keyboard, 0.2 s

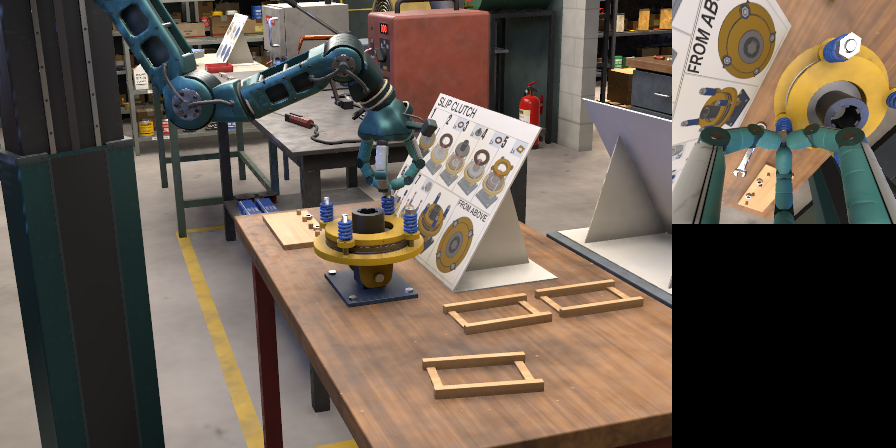R 76 379 1424, 0 100 0, -96 0 -29, 8, tips 0 -13 136, 11 6 137, -11 6 137. Base. Camera 529, -1 29 96, 100 4 0

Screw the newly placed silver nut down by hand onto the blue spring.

> r4 q16 z3 index 1 0 1
